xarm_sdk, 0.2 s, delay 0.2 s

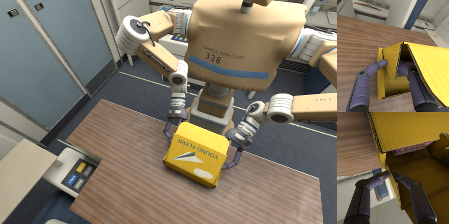R 480 -89 101, 83 26 -50, -9 94 34, 0, tips 0 -14 144, 0 2 143. L 492 88 102, 80 -33 -50, -17 -93 34, 0, tips 0 -3 143, 0 -19 145. Base. Camera 708 7 683, -50 -26 -82, -41 91 -4
right.set_servo_cartesian([480.2, -88.9, 101.1, 145.5, 52.9, 157.0])
right.set_gripper_position(1)
right.move_thumb(0.0, -14.4, 144.4)
right.move_index(0.0, 2.3, 143.1)
left.set_servo_cartesian([492.5, 87.8, 101.6, 145.7, -52.9, 18.3])
left.set_gripper_position(0)
left.move_thumb(0.0, -2.9, 143.4)
left.move_index(0.0, -18.7, 145.0)
base.move(0.0, 0.0, 0.0)

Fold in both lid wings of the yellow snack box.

right.set_servo_cartesian([475.9, -89.2, 99.2, 145.7, 52.7, 157.7])
right.set_gripper_position(224)
right.move_thumb(0.0, -34.8, 145.4)
right.move_index(0.0, 27.3, 146.1)
left.set_servo_cartesian([492.7, 87.3, 101.4, 145.6, -52.8, 18.4])
left.move_thumb(0.0, -11.3, 138.7)
left.move_index(0.0, -4.1, 140.1)
